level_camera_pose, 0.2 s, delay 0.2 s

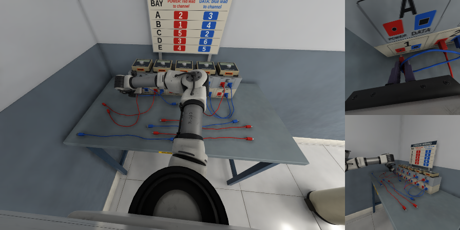R -233 499 618, 5 77 63, 100 0 -8, 12. Base. Head 5 50. Camera 544, 0 76 64, 100 0 0
R442625404505577563600500492012 B500500500 E500500

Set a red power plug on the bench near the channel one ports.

R441625400511577563599500483000
